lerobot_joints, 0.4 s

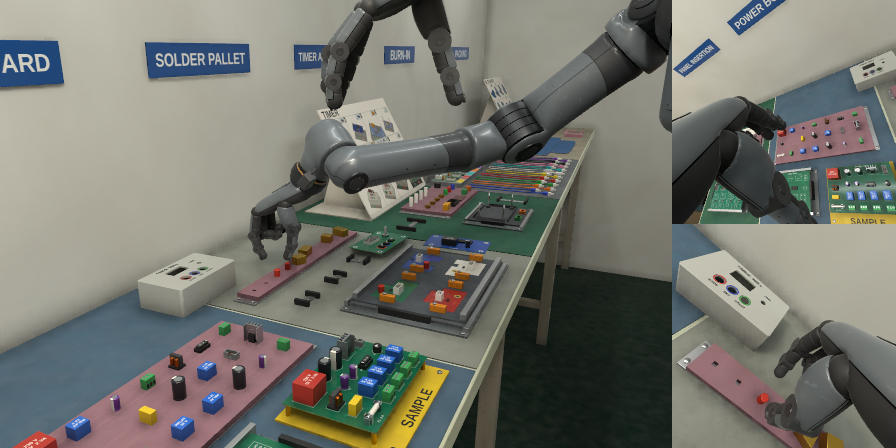R joints 37 26 -36 68 13 -65 57, 713 -231 58, -1 1 -100, 94 -35 -1, 16, tips 17 24 123, 26 69 125, 6 43 75, -13 40 67. L joints 54 64 -37 132 57 -95 68, 534 143 362, 0 0 -100, -100 0 0, 96, tips 17 13 122, 29 -106 123, 6 -107 125, -18 -107 121. Torso joints 708. Base. Camera 577 710 401, 3 -95 -30, -100 -3 -1
{"right_j1.pos": 37.4, "right_j2.pos": 26.3, "right_j3.pos": -35.5, "right_j4.pos": 68.3, "right_j5.pos": 12.6, "right_j6.pos": -65.1, "right_j7.pos": 56.8, "right_grip.pos": 17, "right_thumb_x.pos": 16.6, "right_thumb_y.pos": 23.7, "right_thumb_z.pos": 123.2, "right_index_x.pos": 25.5, "right_index_y.pos": 68.9, "right_index_z.pos": 124.6, "right_middle_x.pos": 5.6, "right_middle_y.pos": 43.5, "right_middle_z.pos": 74.9, "right_ring_x.pos": -13.1, "right_ring_y.pos": 40.1, "right_ring_z.pos": 66.5, "left_j1.pos": 54.0, "left_j2.pos": 64.3, "left_j3.pos": -36.7, "left_j4.pos": 132.0, "left_j5.pos": 57.0, "left_j6.pos": -95.2, "left_j7.pos": 67.8, "left_grip.pos": 100, "left_thumb_x.pos": 16.9, "left_thumb_y.pos": 12.6, "left_thumb_z.pos": 122.0, "left_index_x.pos": 29.1, "left_index_y.pos": -106.0, "left_index_z.pos": 123.5, "left_middle_x.pos": 5.6, "left_middle_y.pos": -106.9, "left_middle_z.pos": 124.6, "left_ring_x.pos": -18.0, "left_ring_y.pos": -107.0, "left_ring_z.pos": 121.0, "t1.pos": 708.5, "forward.pos": 0.0, "left.pos": 0.0, "turn_left.pos": 0.0}

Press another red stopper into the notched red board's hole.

{"right_j1.pos": 37.1, "right_j2.pos": 26.2, "right_j3.pos": -35.7, "right_j4.pos": 67.9, "right_j5.pos": 11.8, "right_j6.pos": -64.0, "right_j7.pos": 57.4, "right_grip.pos": 16, "right_thumb_x.pos": 16.6, "right_thumb_y.pos": 24.7, "right_thumb_z.pos": 123.2, "right_index_x.pos": 25.6, "right_index_y.pos": 67.9, "right_index_z.pos": 124.6, "right_middle_x.pos": 5.6, "right_middle_y.pos": 43.5, "right_middle_z.pos": 74.2, "right_ring_x.pos": -13.2, "right_ring_y.pos": 40.2, "right_ring_z.pos": 65.9, "left_j1.pos": 54.0, "left_j2.pos": 64.3, "left_j3.pos": -36.7, "left_j4.pos": 132.0, "left_j5.pos": 57.1, "left_j6.pos": -95.3, "left_j7.pos": 67.8, "left_grip.pos": 100, "left_thumb_x.pos": 16.8, "left_thumb_y.pos": 12.6, "left_thumb_z.pos": 122.0, "left_index_x.pos": 29.1, "left_index_y.pos": -106.0, "left_index_z.pos": 123.5, "left_middle_x.pos": 5.6, "left_middle_y.pos": -106.9, "left_middle_z.pos": 124.6, "left_ring_x.pos": -18.0, "left_ring_y.pos": -107.0, "left_ring_z.pos": 121.0, "t1.pos": 708.5, "forward.pos": 0.0, "left.pos": 0.0, "turn_left.pos": 0.0}
